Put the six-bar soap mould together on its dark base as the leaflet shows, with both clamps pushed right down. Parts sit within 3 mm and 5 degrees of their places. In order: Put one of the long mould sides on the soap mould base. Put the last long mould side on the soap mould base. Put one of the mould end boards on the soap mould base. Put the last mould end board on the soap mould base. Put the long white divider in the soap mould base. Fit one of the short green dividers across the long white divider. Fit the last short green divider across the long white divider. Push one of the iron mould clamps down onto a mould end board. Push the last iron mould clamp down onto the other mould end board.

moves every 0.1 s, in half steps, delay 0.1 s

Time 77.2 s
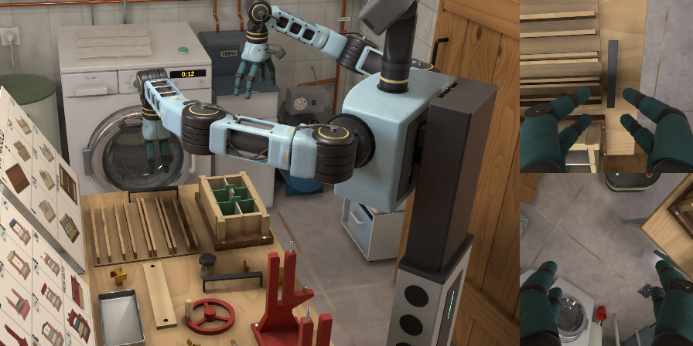C529 R502682710500600500445500416112t519434631i519566631m481566631r481434631e572657713 L439714645502600499478502598036t519526631i519474631m481474631r481526631e476655579

L491556499
L499534498
hold
hold
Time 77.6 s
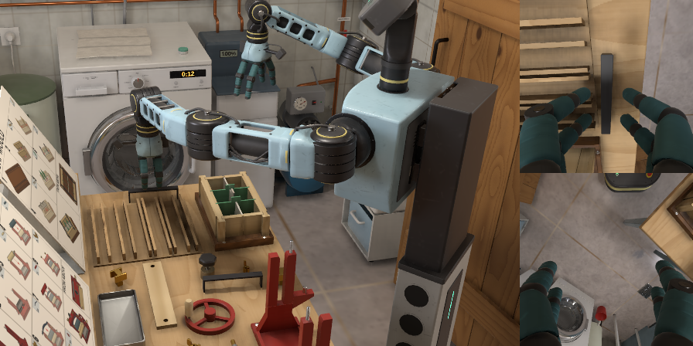C529 R502682710500600500445500416112t519434631i519566631m481566631r481434631e572657713 L435725646501600500479500598036t519526631i519474631m481474631r481526631e478661582

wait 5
L503498497
hold
hold
L502508495t500496500i500505500m500505500r500495500
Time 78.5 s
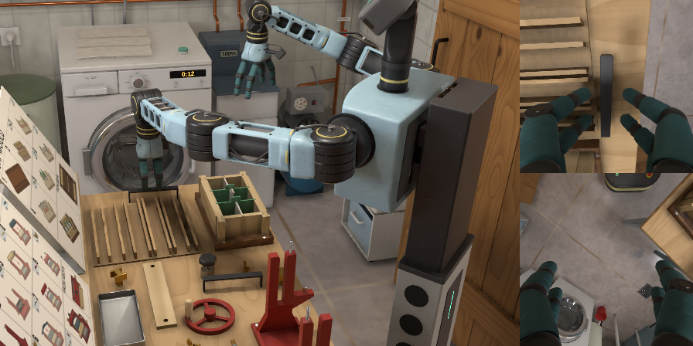C529 R502682710500600500445500416112t519434631i519566631m481566631r481434631e572657713 L435725646500600500479500598036t519526631i519474631m481474631r481526631e477661582

L502516495
L500524496t500496500i500505500m500505500r500495500
L501526497t500496500i500505500m500505500r500495500
L501520497t500496500i500505500m500505500r500495500
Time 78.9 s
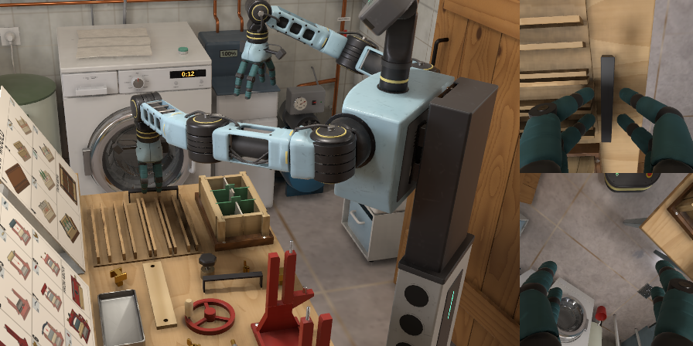C529 R502682710500600500445500416112t519434631i519566631m481566631r481434631e572657713 L435729646500600500479500598027t519522631i519479631m481479631r481521631e478663582

L503514497t500496500i500505500m500505500r500495500
L503506497t500496500i500505500m500505500r500495500
Lt500496500i500505500m500505500r500495500
Lt500496500i500505500m500505500r500495500
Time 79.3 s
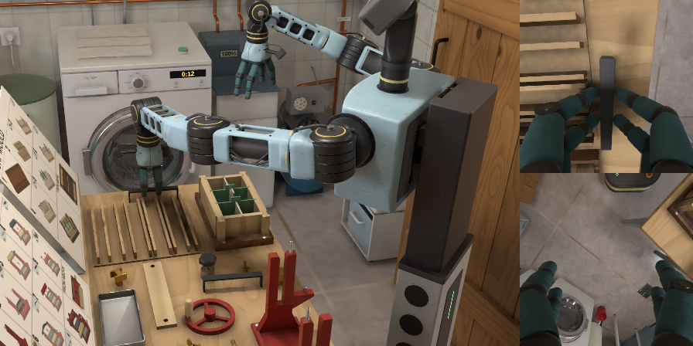C529 R502682710500600500445500416112t519434631i519566631m481566631r481434631e572657713 L435731646500600500479500598016t519517631i519485631m481485631r481515631e478663583

Lt500496500i500505500m500505500r500499500
Lt500501500i500501499m500501499r500498499
L503496497t500494497i500512495m500512495r500487495
L503478497t500487494i500522489m500522489r500477489
L506452498t500481491i500528484m500528484r500471484
